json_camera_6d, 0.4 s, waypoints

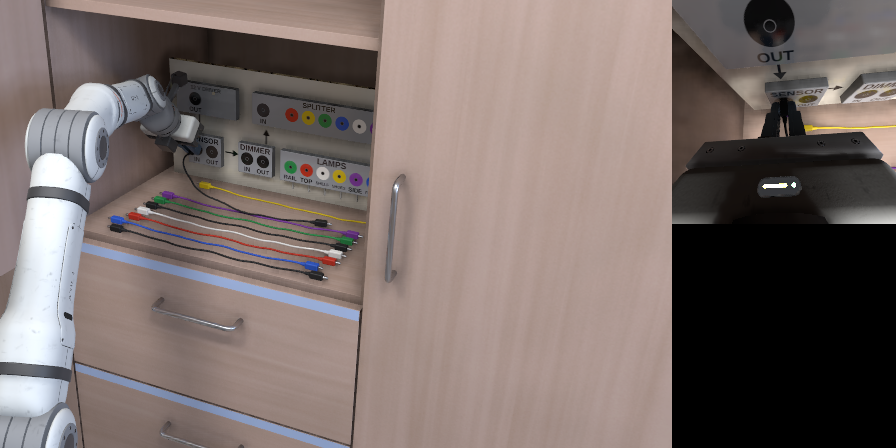R -302 -160 1640, 24 32 92, 93 20 -31, 11. Base. Camera 655, 5 -90 -43
{"arm": {"position": [-0.302, -0.160, 1.640], "rotation": [0.283, -0.927, 0.247, 0.929, 0.200, -0.312], "gripper": 0.011}, "base": [0.000, 0.000, 0.000]}

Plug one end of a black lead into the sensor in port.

{"arm": {"position": [-0.302, -0.161, 1.640], "rotation": [0.283, -0.927, 0.247, 0.929, 0.200, -0.312], "gripper": 0.026}, "base": [0.000, 0.000, 0.000]}
